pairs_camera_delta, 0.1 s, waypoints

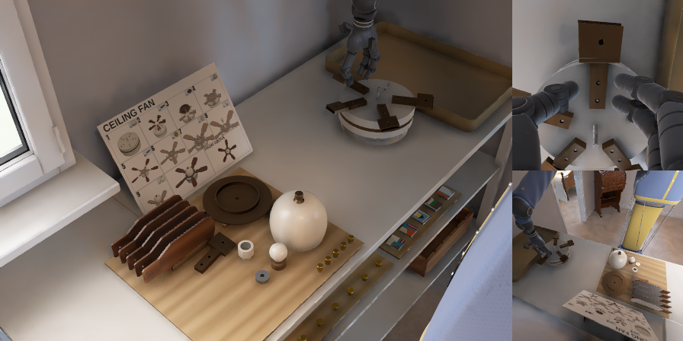R 323 -304 1905, 3 72 69, 76 -46 45, 43, tips 0 -35 177, 15 30 178, -15 30 178. Base. Camera 1996, -3 -75 -66

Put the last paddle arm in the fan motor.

position x=-19 y=-13 z=-45 rotation rx=-0.2 ry=+4.9 rz=+4.4 grip=+39 thumb thumb_x=+0 thumb_y=-22 thumb_z=+0 index index_x=+0 index_y=+24 index_z=+0 middle middle_x=+0 middle_y=+24 middle_z=+1 | base forward=+0 left=+0 turn_left=+0.0
